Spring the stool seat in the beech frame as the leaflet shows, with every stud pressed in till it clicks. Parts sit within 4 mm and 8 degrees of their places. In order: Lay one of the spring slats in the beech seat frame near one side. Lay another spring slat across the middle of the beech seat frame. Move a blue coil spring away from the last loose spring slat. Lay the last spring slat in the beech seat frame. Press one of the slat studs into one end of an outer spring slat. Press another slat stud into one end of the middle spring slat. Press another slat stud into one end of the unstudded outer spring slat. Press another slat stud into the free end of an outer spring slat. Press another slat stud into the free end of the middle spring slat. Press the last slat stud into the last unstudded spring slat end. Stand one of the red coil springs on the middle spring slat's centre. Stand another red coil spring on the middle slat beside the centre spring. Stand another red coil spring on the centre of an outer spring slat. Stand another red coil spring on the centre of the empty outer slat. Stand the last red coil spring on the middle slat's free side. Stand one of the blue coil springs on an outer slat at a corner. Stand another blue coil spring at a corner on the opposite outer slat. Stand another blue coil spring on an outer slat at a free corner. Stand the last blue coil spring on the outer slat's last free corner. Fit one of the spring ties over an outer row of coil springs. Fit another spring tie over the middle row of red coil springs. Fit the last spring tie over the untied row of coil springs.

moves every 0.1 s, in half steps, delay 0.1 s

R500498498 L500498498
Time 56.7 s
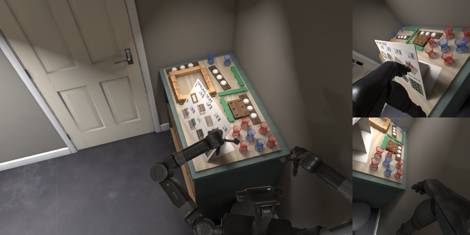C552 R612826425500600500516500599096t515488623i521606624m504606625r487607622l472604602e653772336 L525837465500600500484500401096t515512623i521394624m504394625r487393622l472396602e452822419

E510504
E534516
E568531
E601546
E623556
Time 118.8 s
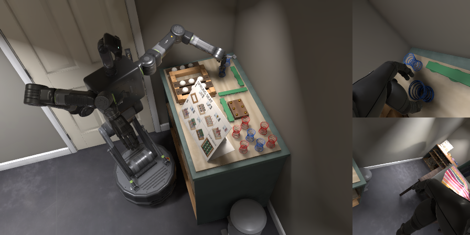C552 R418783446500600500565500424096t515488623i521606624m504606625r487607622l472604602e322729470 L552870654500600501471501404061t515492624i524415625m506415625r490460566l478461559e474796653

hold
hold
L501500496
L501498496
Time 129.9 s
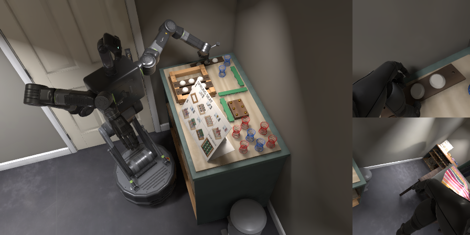C552 R418783446500600500565500424096t515488623i521606624m504606625r487607622l472604602e323729470 L527883688520598503528497404041t515492617i515415618m506456574r491460566l479461559e460790659

hold
L503516496
L505534497500502502500
L503542496
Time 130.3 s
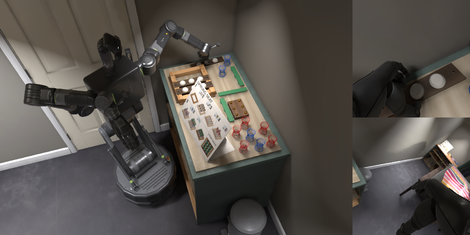C552 R418783446500600500565500424096t515488623i521606624m504606625r487607622l472604602e323729470 L527886688519598503528497404041t515492617i515415618m506456574r491460566l479461559e461790659

L501536496
L498526498
L500518498
L498510498
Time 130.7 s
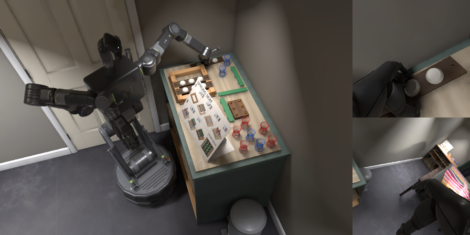C552 R418783446500600500565500424096t515488623i521606624m504606625r487607622l472604602e323729470 L527893688518598502527497404041t515492617i515415618m506456574r491460566l479461559e466793657

L499506496
L501506496
hold
L501506496
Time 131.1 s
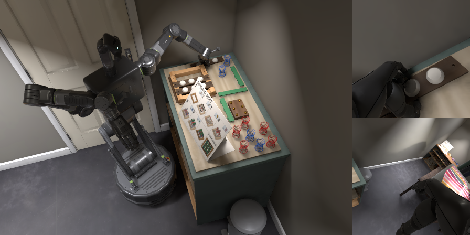C552 R417783445500600500565500424096t515488623i521606624m504606625r487607622l472604602e323729470 L527893688518598503528498404041t515492617i515415618m506456574r491460566l479461559e467794657

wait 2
L501510496t500495493i500505493
L501514496
L501514496t500495493i500506493
Lt501496496i500500501
